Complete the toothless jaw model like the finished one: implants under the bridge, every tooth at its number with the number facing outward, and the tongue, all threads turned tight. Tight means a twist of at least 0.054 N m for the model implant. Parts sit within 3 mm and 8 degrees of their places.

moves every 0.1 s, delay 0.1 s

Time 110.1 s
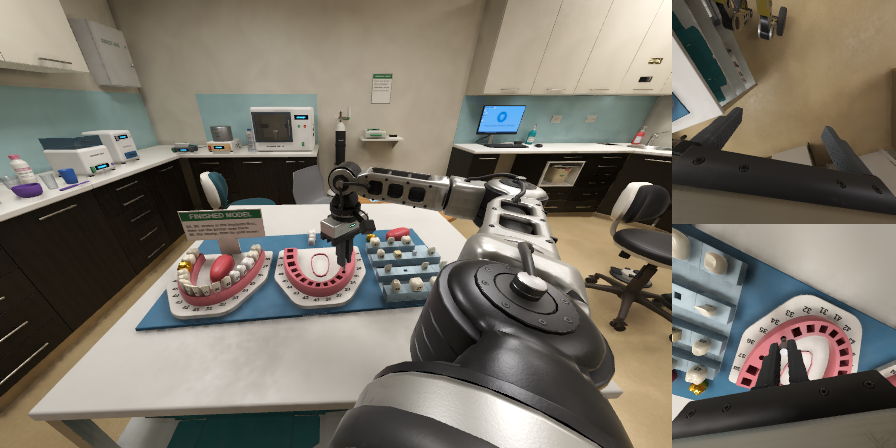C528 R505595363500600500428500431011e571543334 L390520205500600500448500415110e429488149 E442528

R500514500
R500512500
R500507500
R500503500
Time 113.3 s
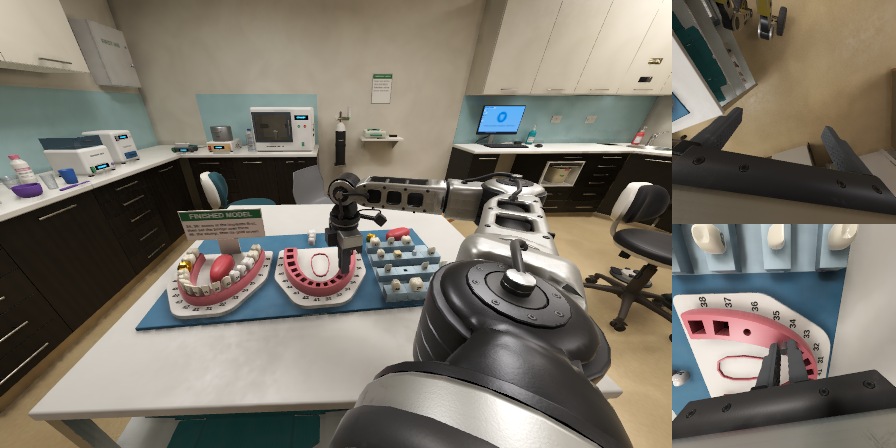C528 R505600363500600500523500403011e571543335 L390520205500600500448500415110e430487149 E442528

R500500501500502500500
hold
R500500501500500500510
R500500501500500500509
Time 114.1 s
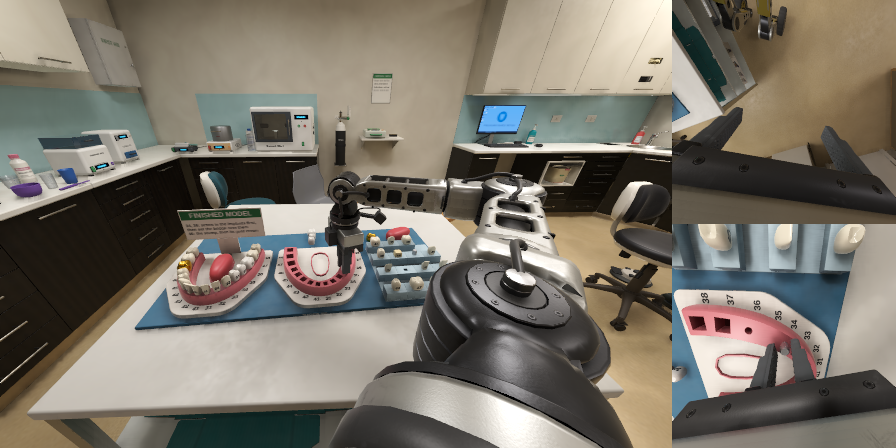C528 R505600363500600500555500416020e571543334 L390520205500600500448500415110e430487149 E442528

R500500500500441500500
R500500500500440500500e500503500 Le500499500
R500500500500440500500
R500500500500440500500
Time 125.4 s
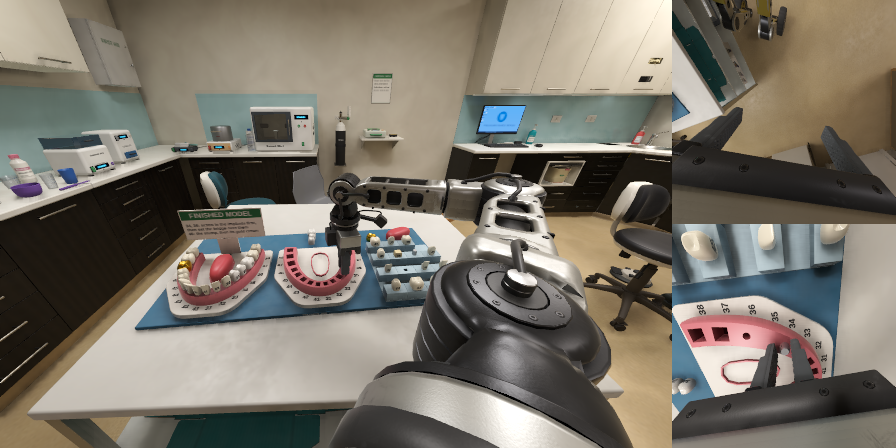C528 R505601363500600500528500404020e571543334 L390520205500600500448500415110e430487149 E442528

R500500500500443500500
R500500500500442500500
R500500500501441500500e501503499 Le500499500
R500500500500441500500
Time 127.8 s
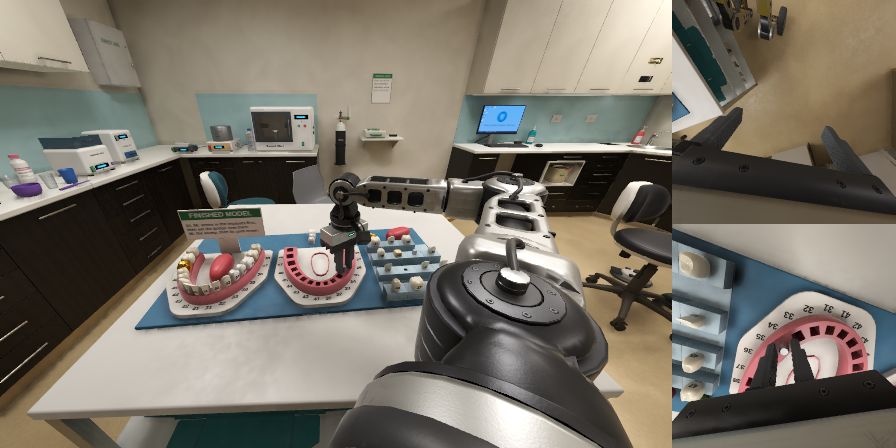C528 R505601363500600500427500431012e571542334 L390520205500600500448500415110e430487149 E442528

hold
hold
hold
R500500500500524500500
R500500500500547500500
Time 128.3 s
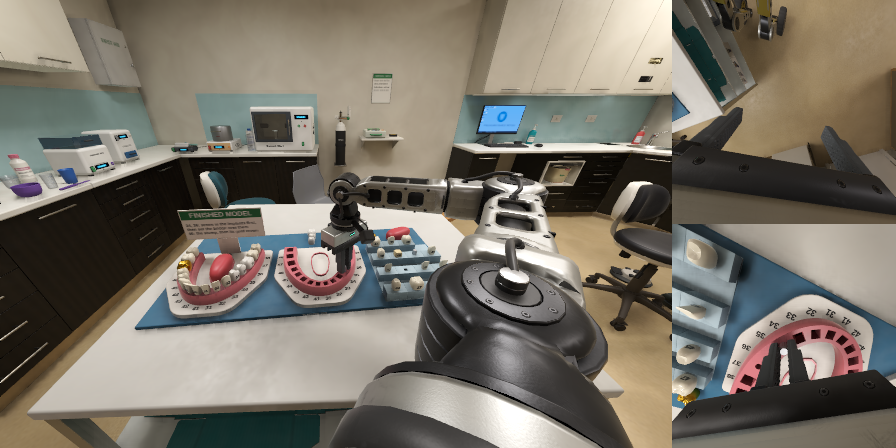C528 R505601363500600500419500441012e571542334 L390520205500600500448500415110e430487149 E442528

R500500500500556500500
R500500500500556500500
R500500500500556500500
R500500500500557500500
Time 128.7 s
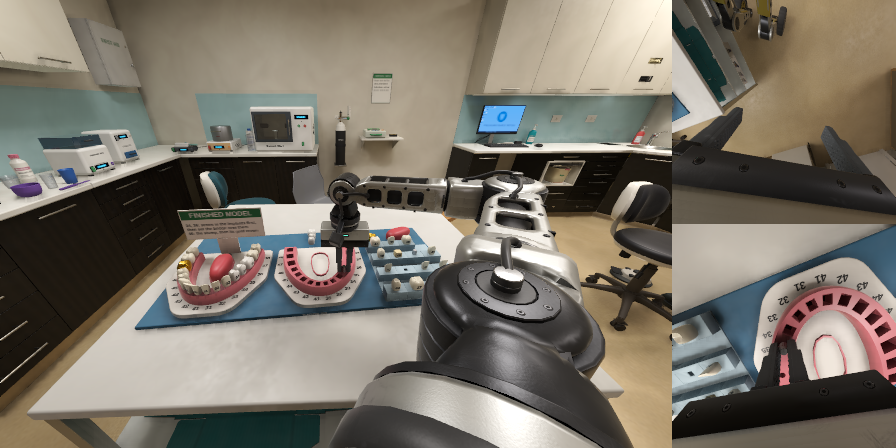C528 R505601363500600500402500521012e571542334 L390520205500600500448500415110e430487149 E442528

R500500500500557500500
R500500500500556500500
R500500500500556500500e500502501
R500500500500557500500
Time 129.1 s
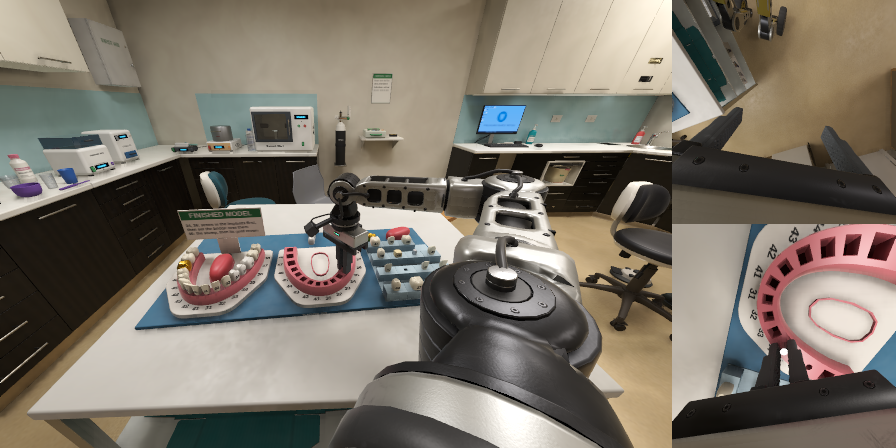C528 R505601363500600500442500582012e571541334 L390519205500600500448500415110e430487149 E442528

R500500500500557500500
R500500501500556500500
R500500501500556500500
R500500501500557500500
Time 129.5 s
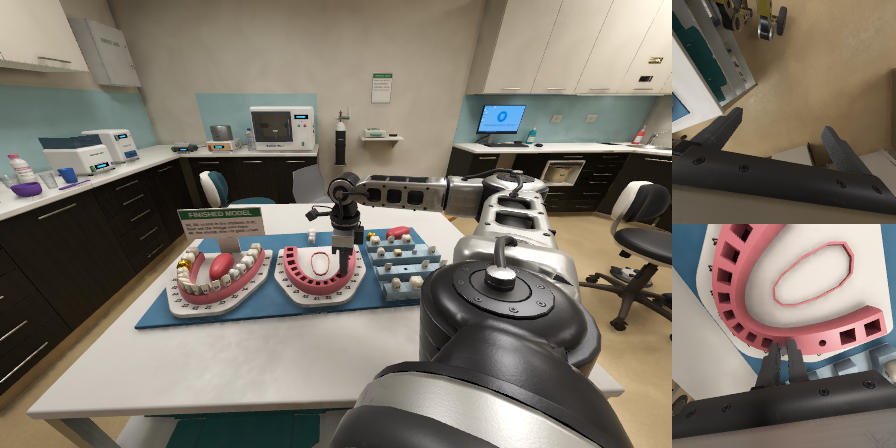C528 R505600363500600500523500597012e571541335 L390519205500600500448500415110e430487150 E442528

R500500501500557500500e501503500 Le500499500
R500500501500556500500
R500500501501556500500
R500500501501557500500
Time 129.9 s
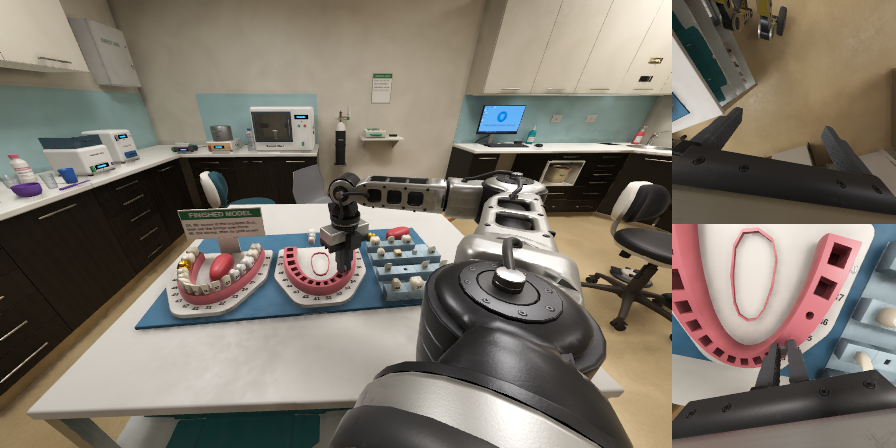C528 R505601363500600499588500547012e571542334 L390519205500600500448500415110e430487150 E442528

R500500501500557500500
R500500501500557500500
R500500500500557500500
R500500500500555500500
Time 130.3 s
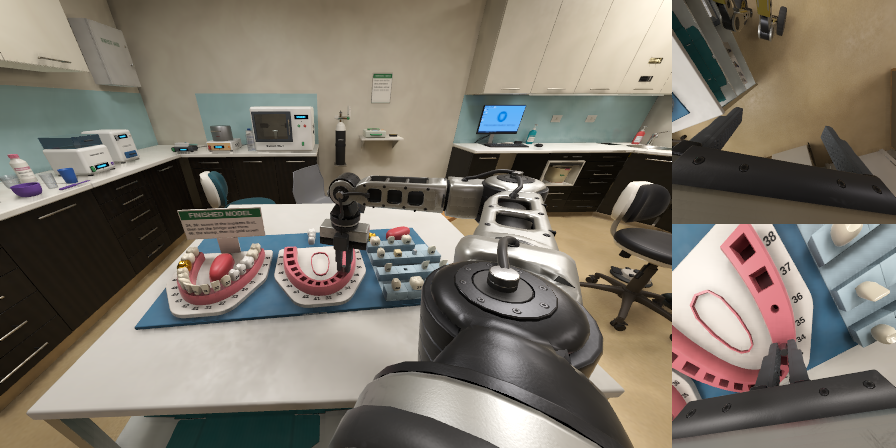C528 R505601363500600500593500464012e571542334 L390519205500600500448500415110e430487149 E442528

R500500500500549500500
R499500500500543500500e500504500 Le500499500
R499500500500537500500
R499500500500532500500
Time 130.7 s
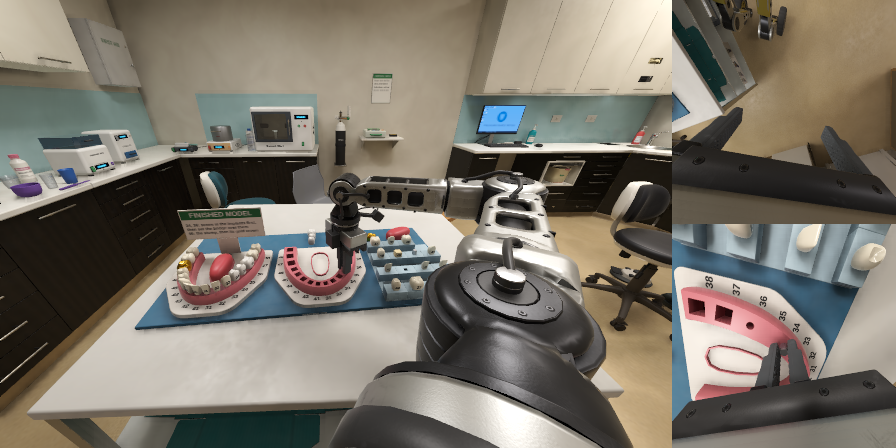C528 R505601363500600500542500409012e571543334 L390520205500600500448500415110e430487149 E442528

R500500501500527500500
R500500501500523500500
R500500501500514500500
hold
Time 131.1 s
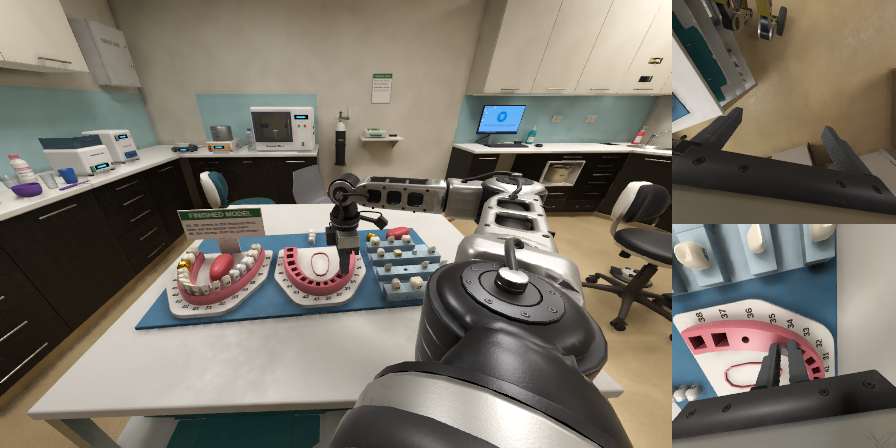C528 R505601363500600500511500401012e571542335 L390520205500600500448500415110e430487149 E442528

hold
R499500501500500500510
hold
R500500500
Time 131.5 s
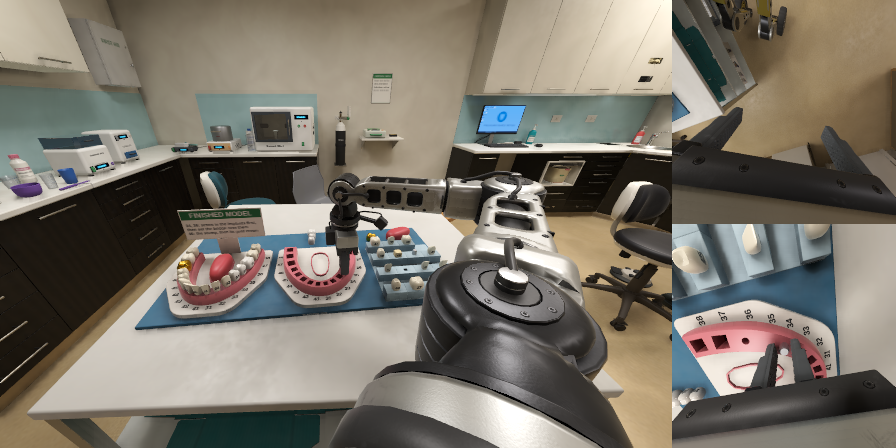C528 R505601363500600500510500401022e571542335 L390520205500600500448500415110e430487149 E442528

hold
hold
hold
R500494500
R500485500
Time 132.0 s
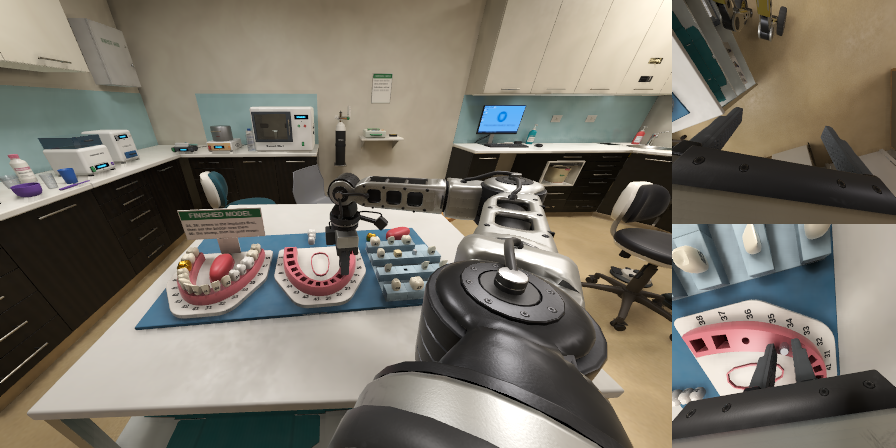C528 R505601363500600500511500401022e571542335 L390520205500600500448500415110e430487149 E442528

R502476501500499500500
R505472502500495500506
R515480507500484500500
R527492512500473500500
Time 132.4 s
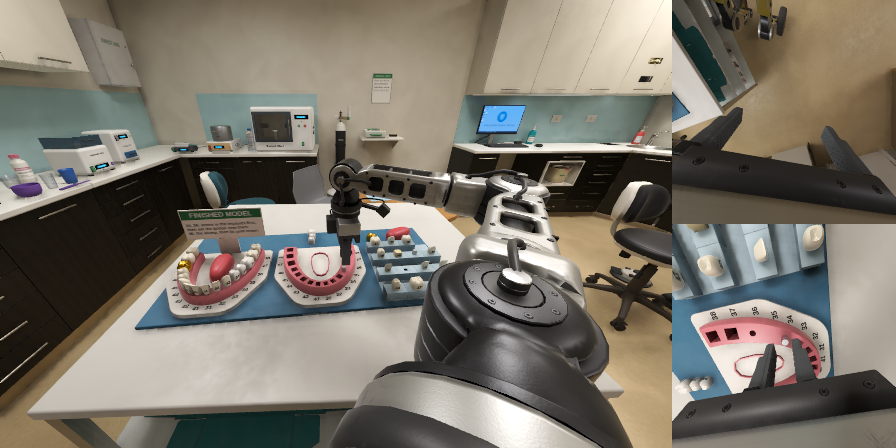C528 R507590364500600500517500401028e573542333 L390520205500600500448500415110e430487149 E442528

R538499517500462500500
R544500519500455500500e521503483
R546500520500452500500e518503484
R547500520500451500500e515502484
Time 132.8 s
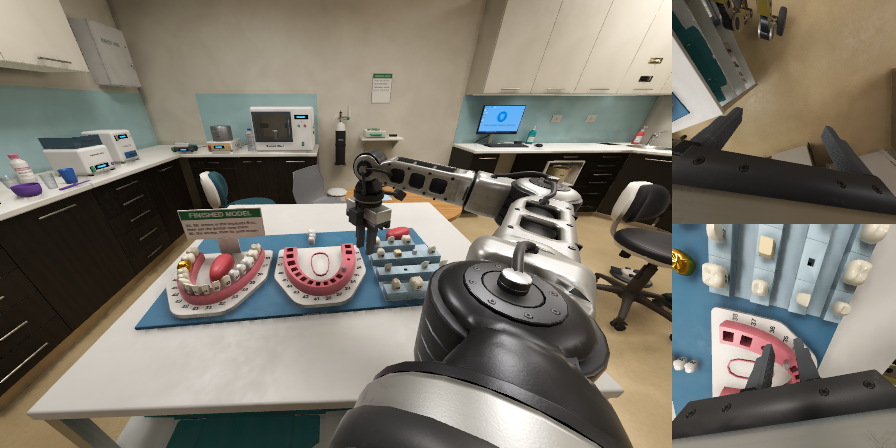C528 R524589372500600500569500427028e581542326 L390519205500600500448500415110e430487149 E442528

R547500521501451500500e513500487
R547500521501452500500e510501489
R546500520500452500500e507500492
R544500519500453500500e504500495
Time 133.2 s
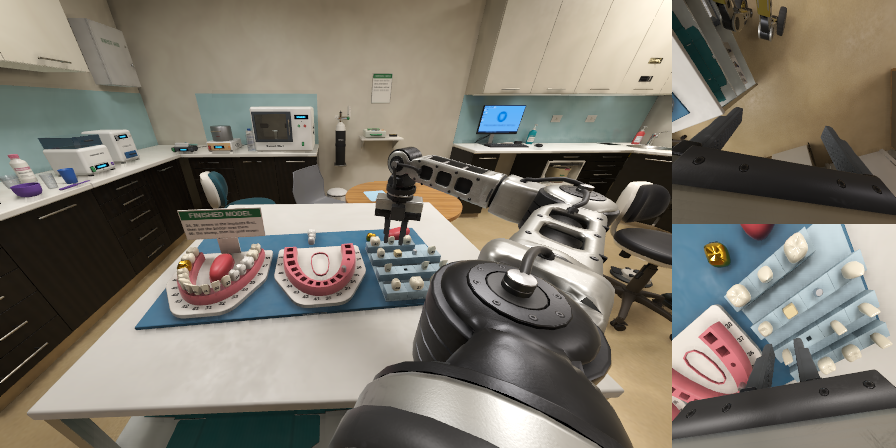C528 R544589381499600500600500491028e585543321 L390519205500600500448500415110e430487149 E442528

R536500516501462500500e502500497
R526502511501473499500
R514507506501485499500
R505512503500494500500
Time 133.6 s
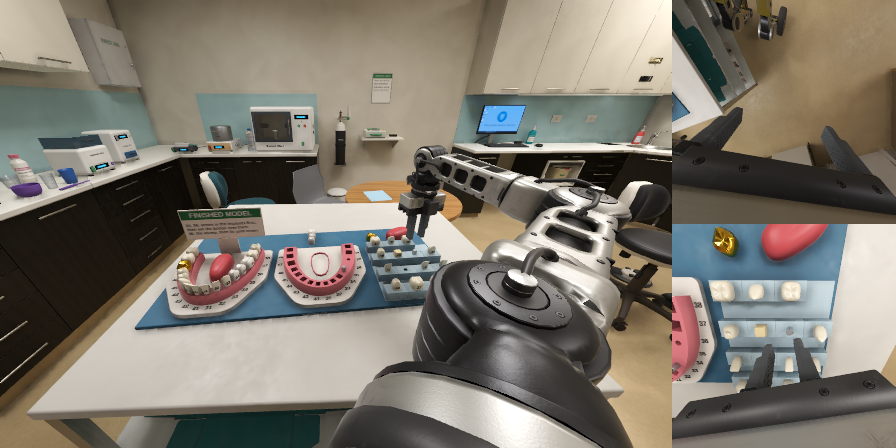C528 R557590387499600500593501537028e586543321 L390520205500600500448500415110e430487149 E442528

R501512501500498500500
R499510500
hold
hold
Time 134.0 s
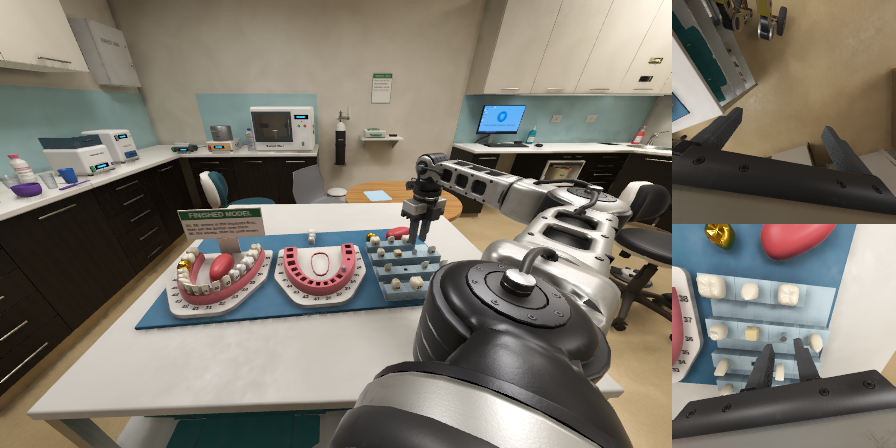C528 R559595387500600500590500543028e586543320 L390520205500600500448500415110e430487149 E442528

R500500500
hold
R500501500
R500504500
R500508500
R500516500
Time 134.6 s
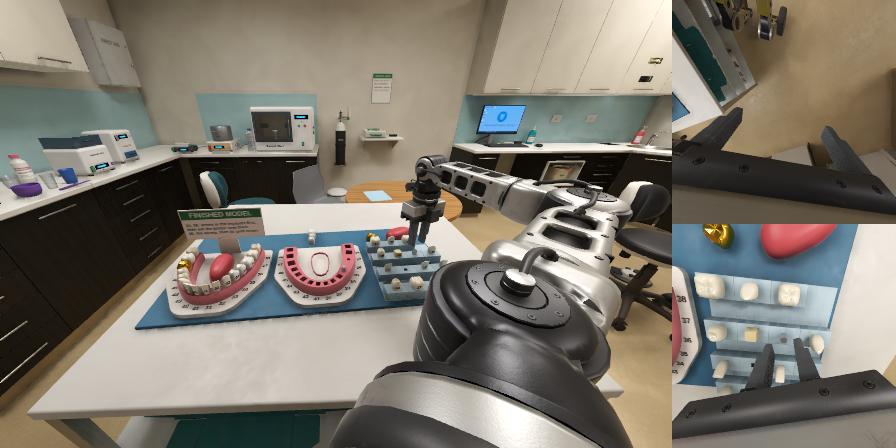C528 R559596387500600500590500543028e586543320 L390520205500600500448500415110e430487149 E442528

R500522500
R500519500
R500511500
R500505500
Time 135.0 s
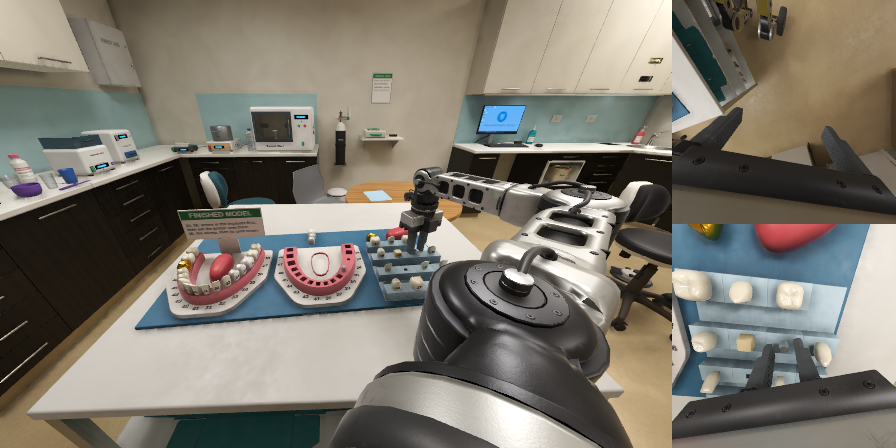C528 R559604387500600500590500543028e586543321 L390520205500600500448500415110e430487149 E442528

hold
hold
R500499500500500500472
hold
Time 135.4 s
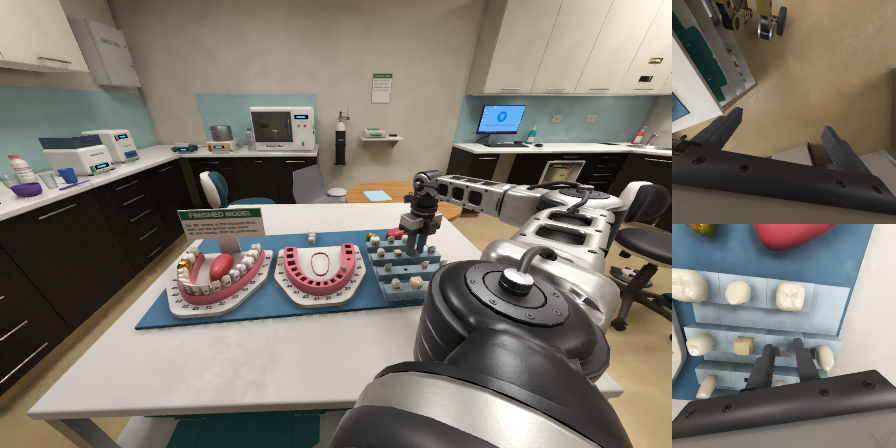C528 R559605387500600500590500543028e586543321 L390520205500600500448500415110e430487149 E442528

R500500500
hold
hold
hold
R500493500e500503499
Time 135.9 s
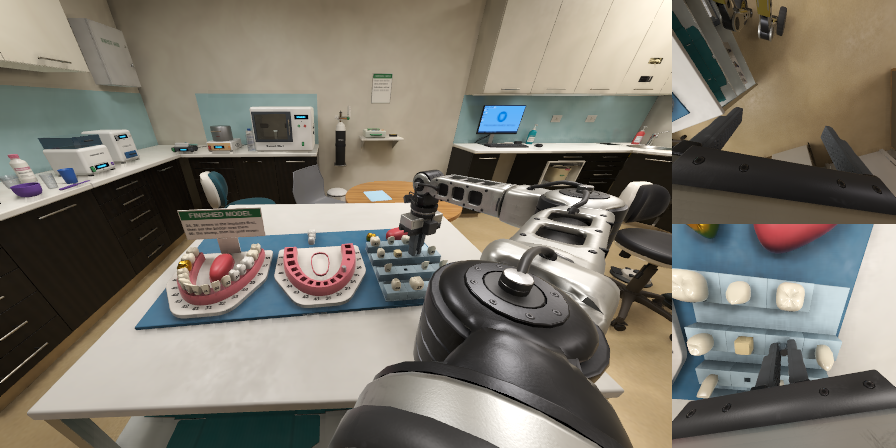C528 R559604387500600500590500543011e586543321 L390520205500600500448500415110e430487149 E442528

R500485500
R499473500500499500500
R498466499500495500500
R492474498500485500500
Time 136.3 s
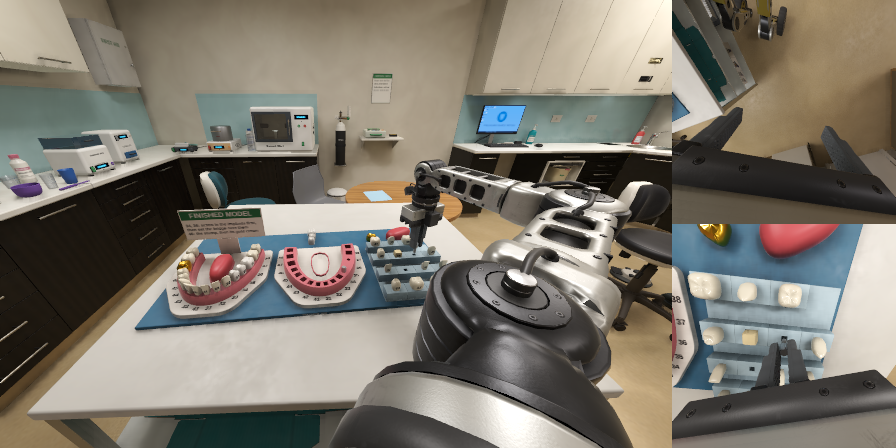C528 R558594387500600500589500546011e586543320 L390520205500600500448500415110e430487149 E442528

R486487497500474499500e497500505
R480496496500464499500e496502505
R477499495500457500500e496501505
R476500494499454501500e495500506
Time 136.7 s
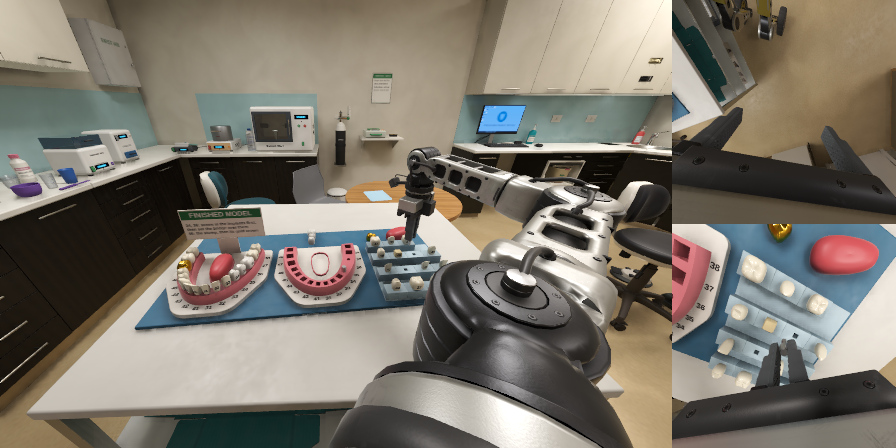C528 R552590386501600500562499578011e585542322 L390519205500600500448500415110e430487149 E442528

R475500494499453501500e494500506
R474500495500452500500e494500507
R475500495500453500500e494500507
R475500495500453500500e493500507
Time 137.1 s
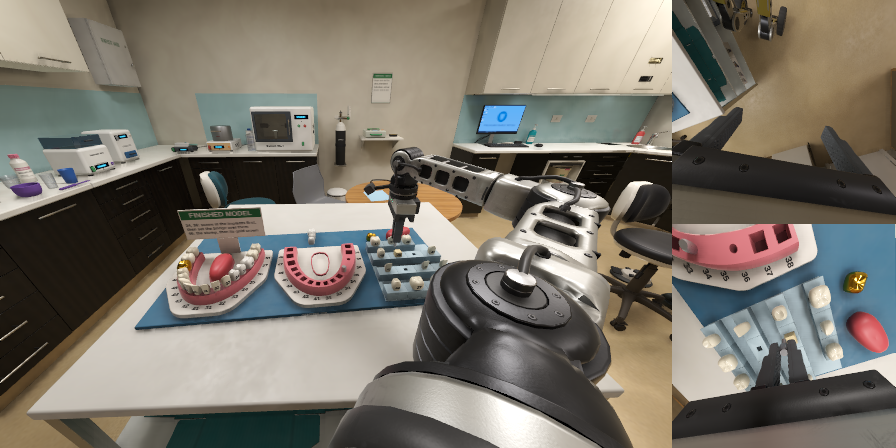C528 R541590383500600500496500600011e583542324 L390519205500600500448500415110e430487149 E442528

R475500494500453500500e493500508
R475500494500453500500e492500508
R475500494500453501500e491500508
R475500495500452501500e490500509
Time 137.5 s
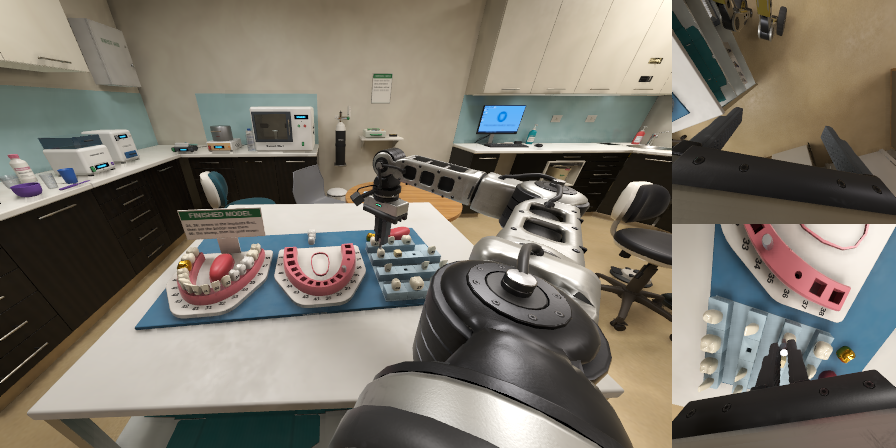C528 R530590381500600500431500573011e579542328 L390520205500600500448500415110e430487149 E442528

R476500495500452500500
R475500495500453500500
R475500494500453500500
R476500494500453500500
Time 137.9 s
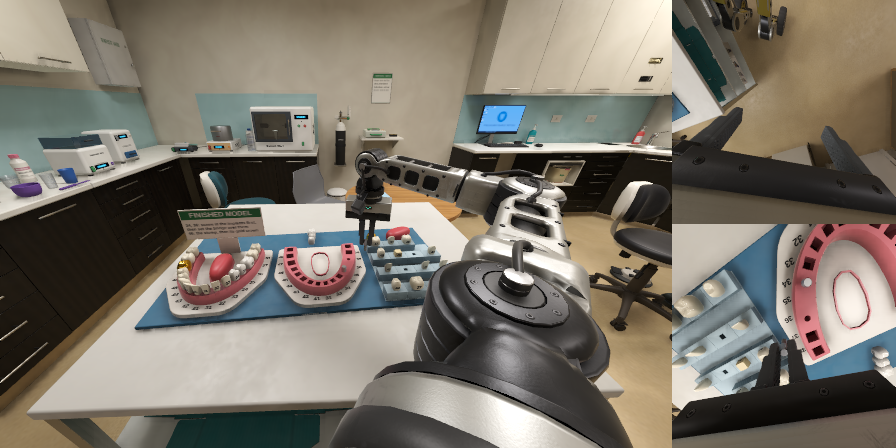C528 R519590378500600500400500509011e575542332 L390519205500600500448500415110e430487149 E442528

R477500495500456500500
R481500496500465500500
R487501497500475500500
R494504499500486500500
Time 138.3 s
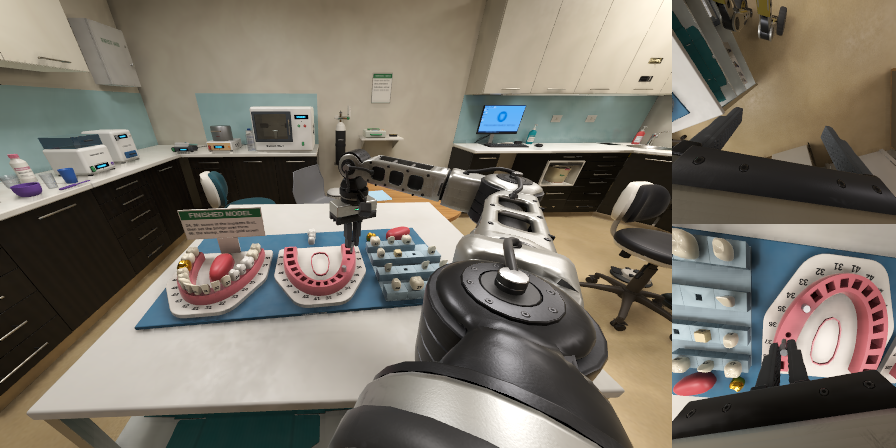C528 R509590376500600500414500449011e569542336 L390519205500600500448500415110e430487149 E442528

R498507500500495500500
R500508500
R500507500
hold
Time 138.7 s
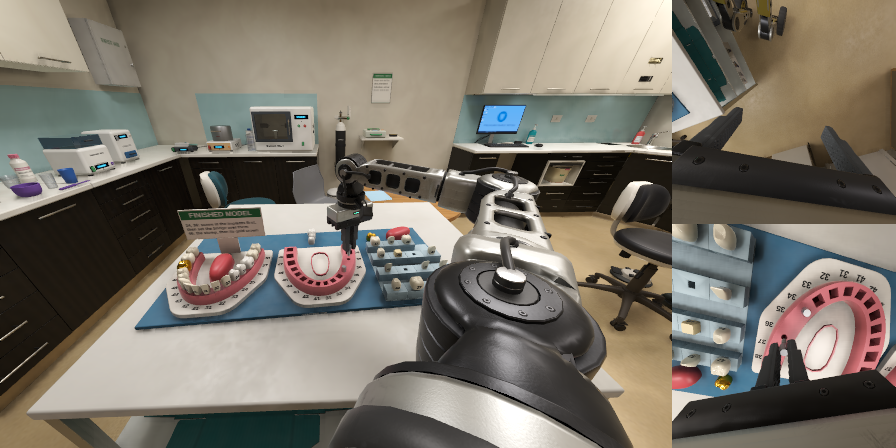C528 R509593376500600500417500445011e569542336 L390519205500600500448500415110e430487149 E442528

R500501500
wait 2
R500502500
R500505500
R500510500
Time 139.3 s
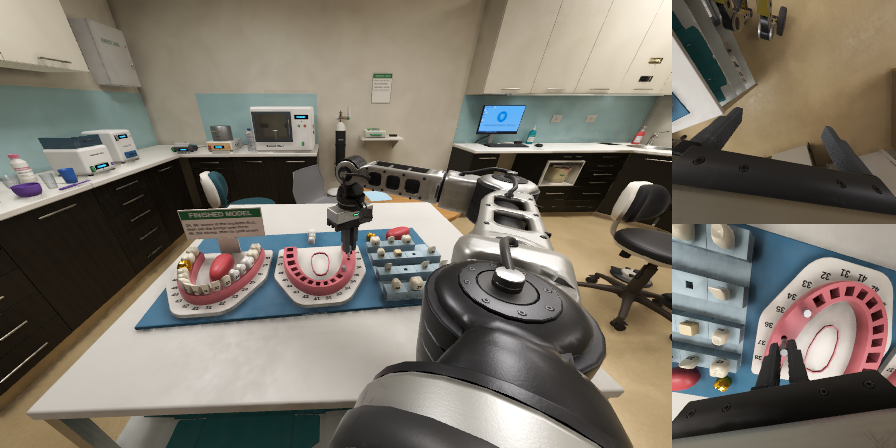C528 R509594376500600500416500445011e569542336 L390519205500600500448500415110e430487149 E442528

R500514500
R500512500
R500507500
R500503500
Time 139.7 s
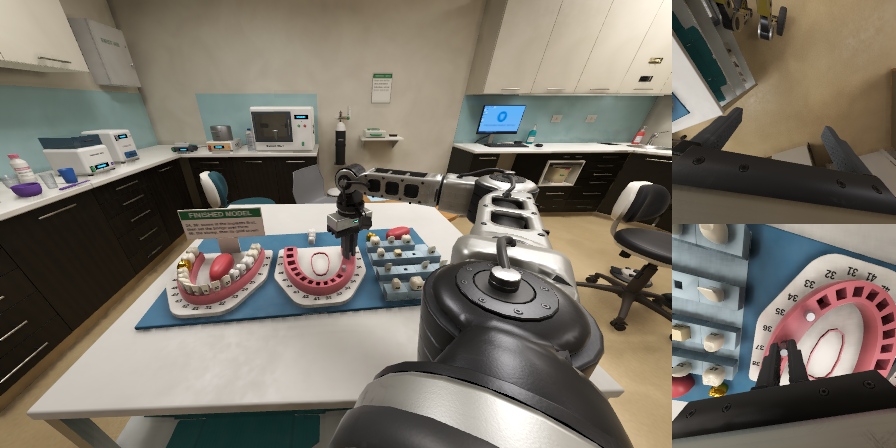C528 R509599376500600500416500445011e569542336 L390519205500600500448500415110e430487149 E442528

hold
hold
R500501500500524500500
R500501500500548500500
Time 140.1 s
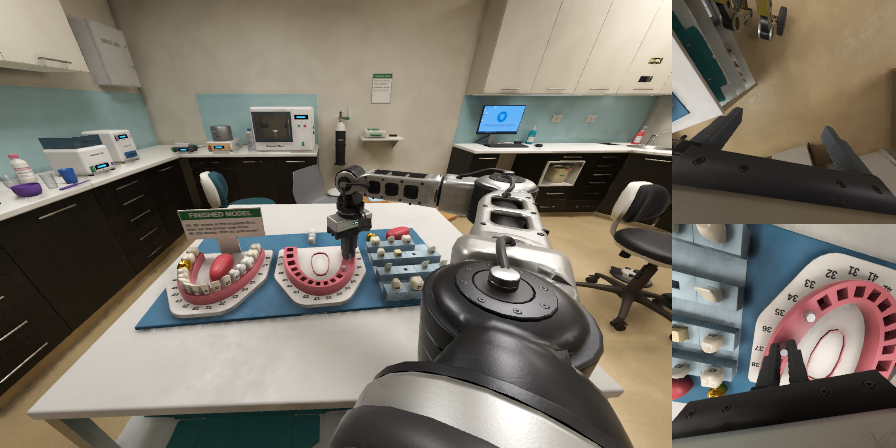C528 R509599376500600500414500449011e569542336 L390519205500600500448500415110e430487150 E442528

R500501500500557500500
R500501500500559500500
R500501500500559500500
R500501500500558500500
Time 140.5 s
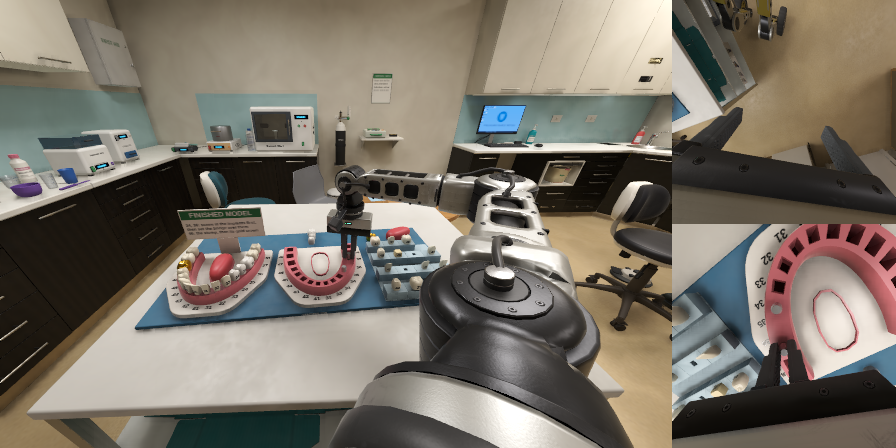C528 R509599376500600500405500532011e569542336 L390519205500600500448500415110e430487150 E442528

R500501500500558500500e500503500 Le499500500
R501501500500558500500
R501501500500558500500
R501501500500559500500
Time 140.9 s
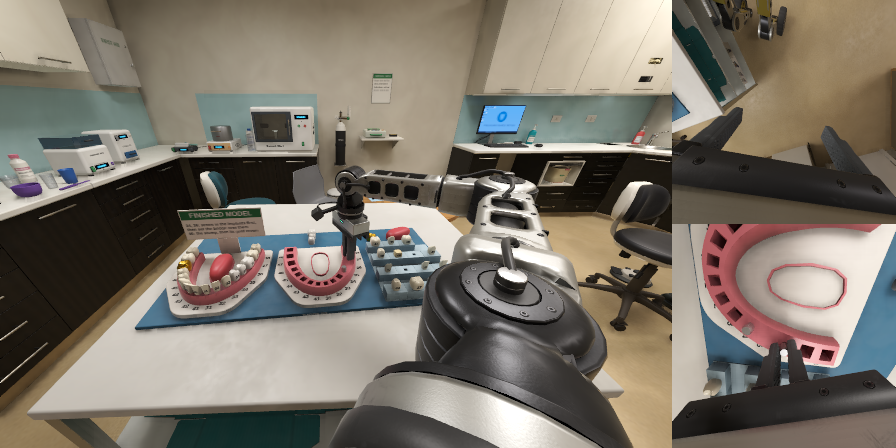C528 R508600376500600500463500593011e569542336 L390520205500600500448500415110e430487149 E442528

R501501500500559500500
R501501500500559500500
R501501500500558500500
R501501500500558500500
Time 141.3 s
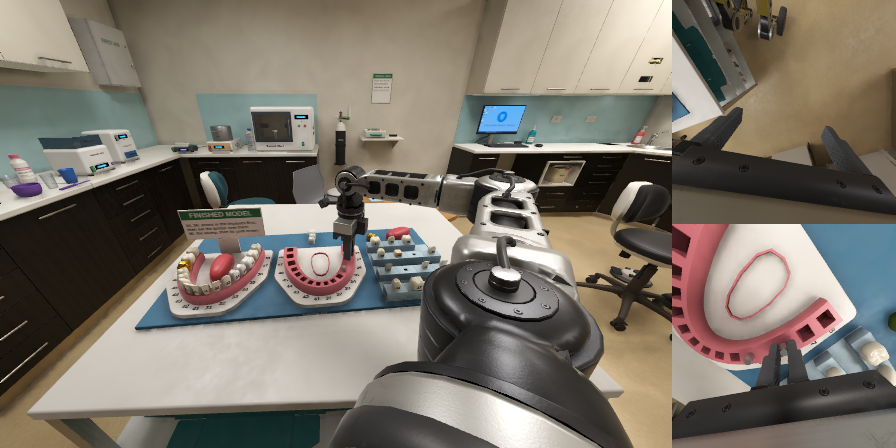C528 R509600376500600500558500582011e569542336 L390520205500600500448500415110e430487149 E442528

R501501500500559500500
R500501500500559500500
R500501500500558500500e500502501
R500501500500558500500
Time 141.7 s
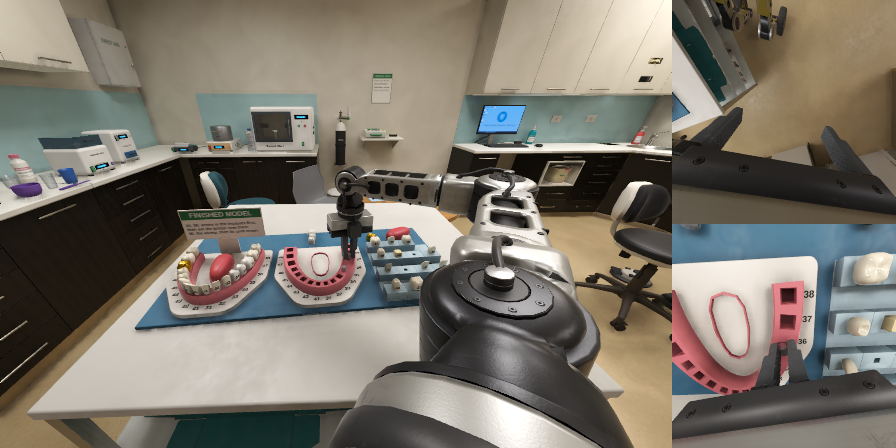C528 R509600376500600500600500508011e569542336 L390519205500600500448500415110e430487149 E442528

R500501500500558500500
R500501500500558500500
R500501500500559500500
R500501500500559500500
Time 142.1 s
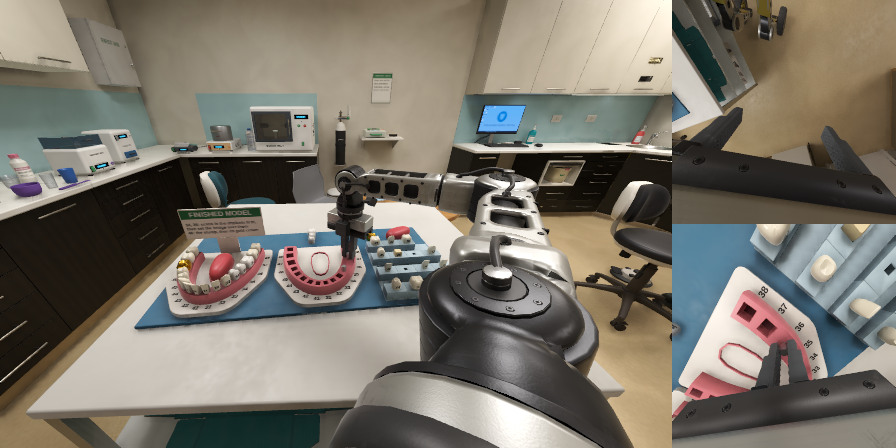C528 R509599376500600500569500428011e569541336 L390519205500600500448500415110e430487150 E442528

R500501500500558500500
R500501500500554500500
R500501500500534500500
R500501500500512500500
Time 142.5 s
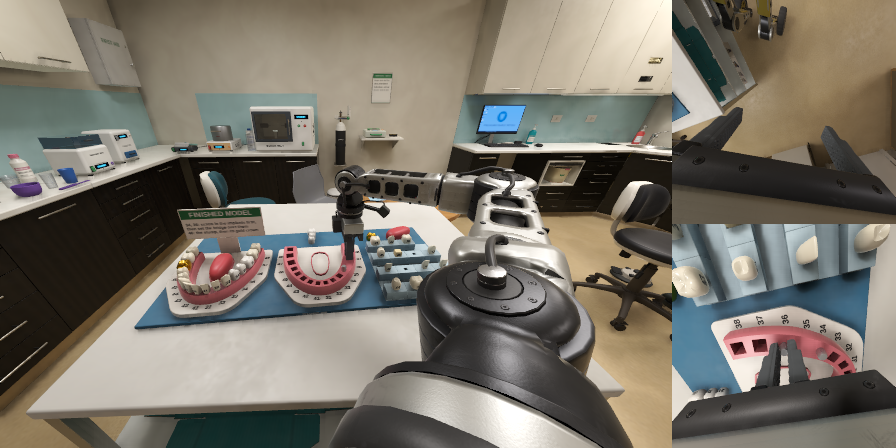C528 R509599376500600500507500400011e569541336 L390519205500600500448500415110e430487150 E442528

hold
hold
R500501500500500500510
R500501500500500500509
hold
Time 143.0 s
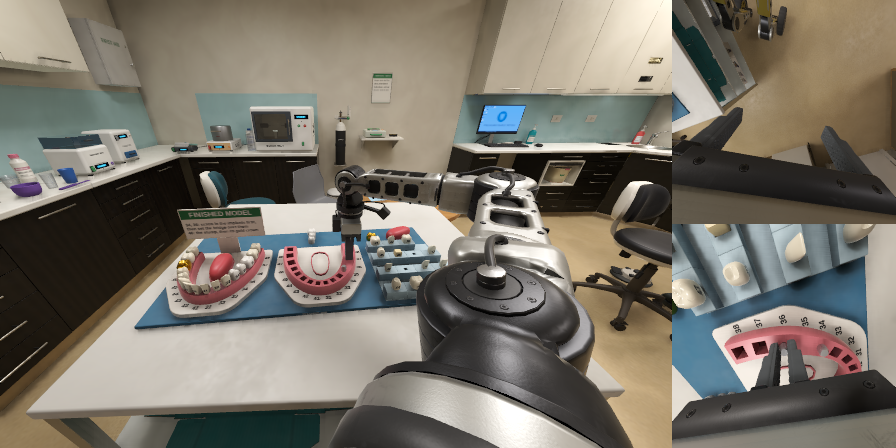C528 R509600376500600500502500400021e569541336 L390519205500600500448500415110e430487150 E442528

hold
R500499500500486500500
R500499500500462500500
R500500500500446500500
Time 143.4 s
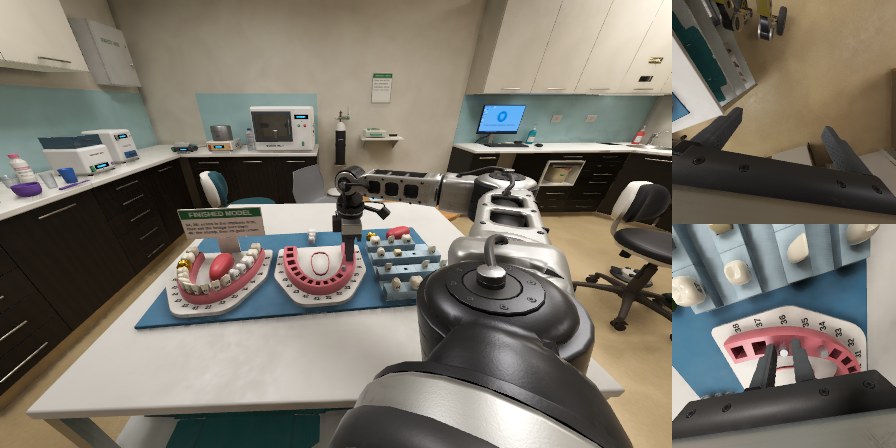C528 R509600376500600500518500402021e569541336 L390519205500600500448500415110e430487150 E442528

R500500500500441501500
R500500500500441501500
R500500500500441500500
R500500500500440500500
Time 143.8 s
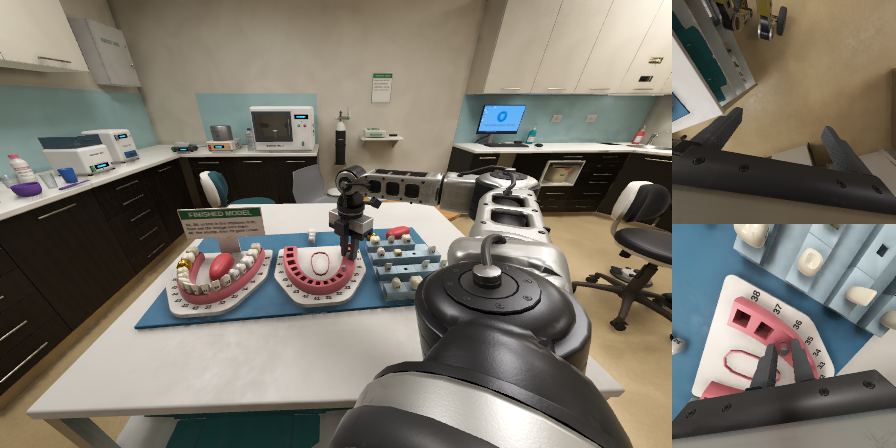C528 R509600376500600500581500442020e569541336 L390519205500600500448500415110e430487150 E442528

R499500500500440500500
R500500500500440500500
R500500500500440500500
R500500500500441500500
